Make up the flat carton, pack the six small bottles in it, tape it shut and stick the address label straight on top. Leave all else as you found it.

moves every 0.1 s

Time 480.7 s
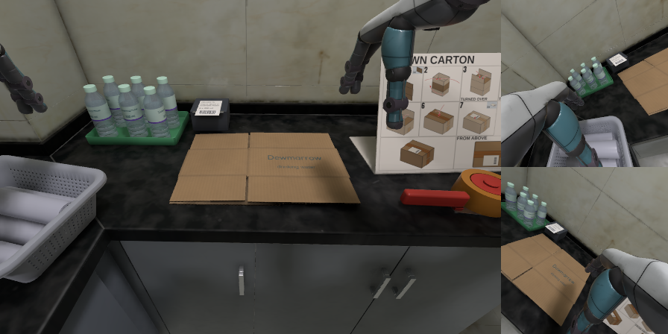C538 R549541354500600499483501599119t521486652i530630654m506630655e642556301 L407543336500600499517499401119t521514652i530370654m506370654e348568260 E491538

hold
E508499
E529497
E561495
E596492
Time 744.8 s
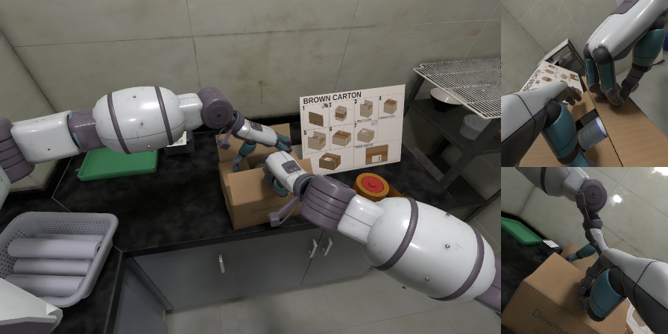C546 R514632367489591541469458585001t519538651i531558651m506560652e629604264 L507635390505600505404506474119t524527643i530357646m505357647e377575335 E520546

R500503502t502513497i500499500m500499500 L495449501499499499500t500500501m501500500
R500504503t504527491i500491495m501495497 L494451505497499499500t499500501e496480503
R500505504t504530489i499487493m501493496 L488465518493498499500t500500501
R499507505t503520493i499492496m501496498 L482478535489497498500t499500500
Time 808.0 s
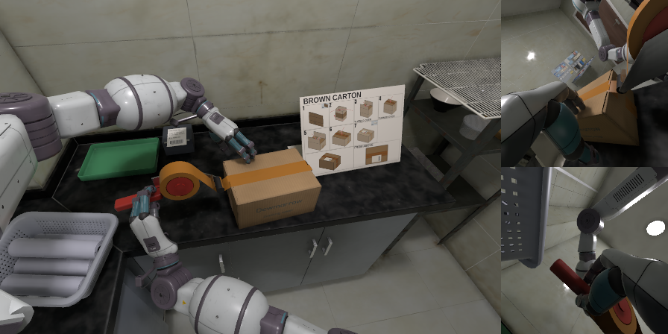C546 R426642359482499598477403494015t525541653i528577654m506575653e547647264 L487643407540591492431535563091t521498653i530387654m505387654e391569345 E520546

Li501511501
hold
hold
hold
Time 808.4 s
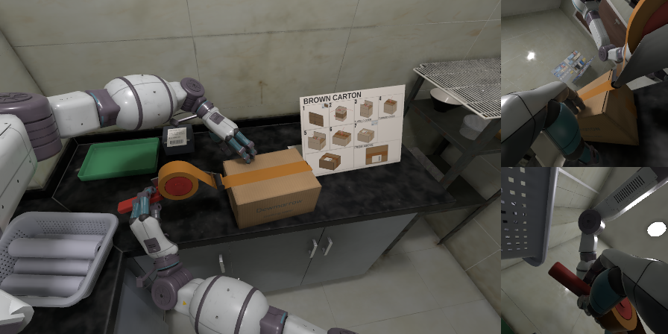C546 R426643359482499598476403494016t520540653i529576654m506576653e547646264 L487643407540591492431535563091t521498653i530387654m505387654e391568345 E520546

hold
hold
Li501512502
hold
hold
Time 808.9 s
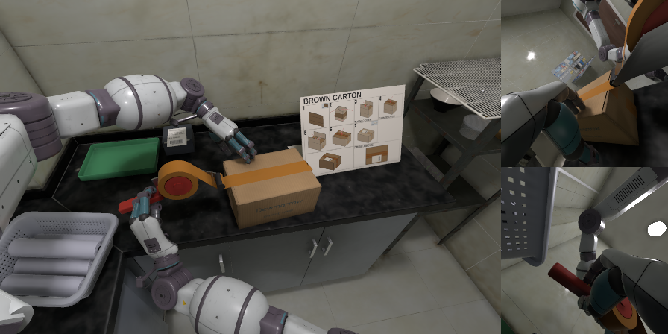C546 R426643359482499598476403494016t519540653i529576654m506576653e547646264 L487643407540591492431535563091t521498653i530387655m505387654e391568345 E520546

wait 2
Li501512500
hold
R501502502500500500500
R501505502499500503500 Li501511500
R502509502499500505500
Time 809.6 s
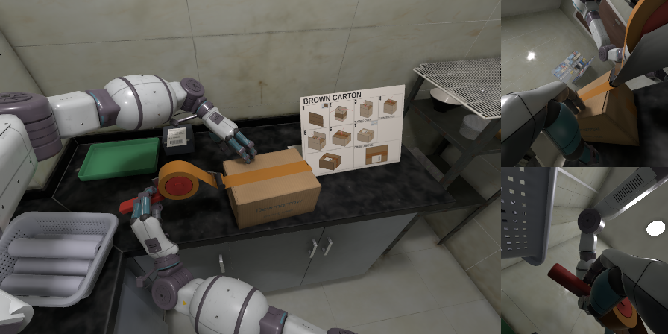C546 R426643360482499598477403494016t519540653i529576654m506576653e546647264 L487643407540591492431536563091t521498653i530387655m505387654e391568345 E520546

R502510502498500506500
R501507502499500504500t495533486i501480492m500491497
R500503501
R500501501500500500500
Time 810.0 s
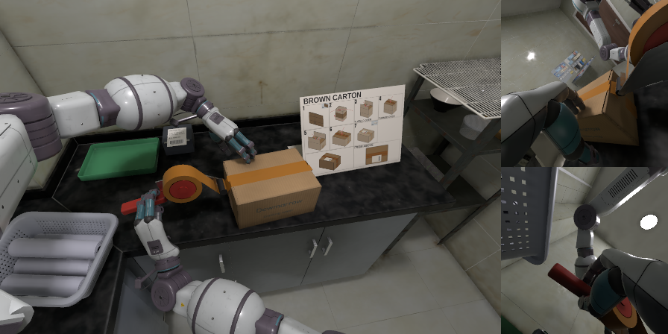C546 R427646360482499598485401496016t518540653i530576654m505577653e544647263 L487643407540591492431535563091t521498653i530387654m505387654e391569345 E520546

hold
hold
R502500501 Li501511501
R504500502t497533487
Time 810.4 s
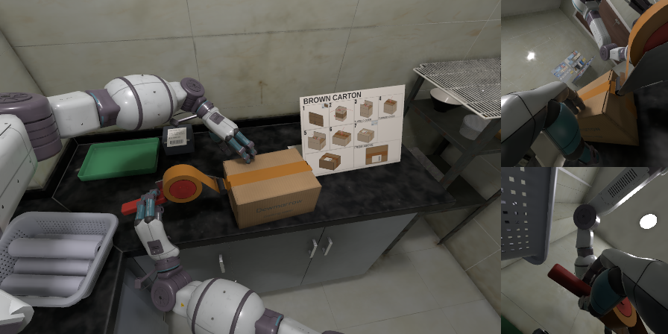C546 R427646360482499598486401497016t518540653i531576654m505577654e544647263 L487643407540591492431535564091t521498653i530387654m505387654e391568345 E520546

R505500503
R505500502
hold
hold
